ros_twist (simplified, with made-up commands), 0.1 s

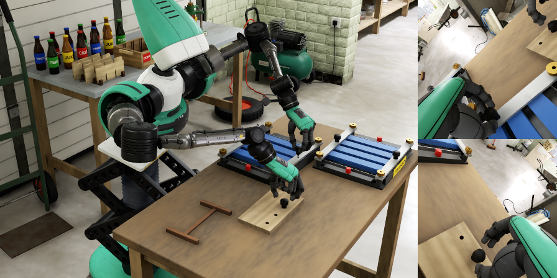R 591 -149 60, 0 0 -100, 97 26 0, 35, tips 15 22 125, 24 72 125, 7 71 125, -10 40 66, -21 39 60. L 547 120 82, 0 -1 -100, -94 34 0, 17, tips 15 -31 124, 24 -63 125, 6 -62 124, -10 -43 56, -22 -42 51. Base. Camera 994 -1470 940, -40 80 -45, 90 44 0

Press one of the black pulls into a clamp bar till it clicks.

right_twist: {linear: {x: -0.001, y: 0.001, z: -0.057}, angular: {x: 0.00, y: 0.00, z: 0.00}}
right_gripper: {position: 0.033}
right_thumb: {thumb_x: -0.001, thumb_y: 0.020, thumb_z: 0.000}
right_index: {index_x: 0.001, index_y: -0.018, index_z: -0.001}
right_middle: {middle_x: -0.005, middle_y: -0.015, middle_z: 0.000}
right_ring: {ring_x: 0.000, ring_y: 0.000, ring_z: 0.000}
right_little: {little_x: 0.000, little_y: 0.000, little_z: 0.000}
left_twist: {linear: {x: 0.001, y: 0.001, z: -0.026}, angular: {x: -0.03, y: 0.00, z: -0.02}}
left_gripper: {position: 0.002}
left_thumb: {thumb_x: 0.000, thumb_y: 0.000, thumb_z: 0.000}
left_index: {index_x: 0.000, index_y: 0.000, index_z: 0.000}
left_middle: {middle_x: 0.000, middle_y: 0.000, middle_z: 0.000}
left_ring: {ring_x: 0.000, ring_y: 0.000, ring_z: 0.000}
left_little: {little_x: 0.000, little_y: 0.000, little_z: 0.000}
cmd_vel: {linear: {x: 0.000, y: 0.000}, angular: {z: 0.00}}
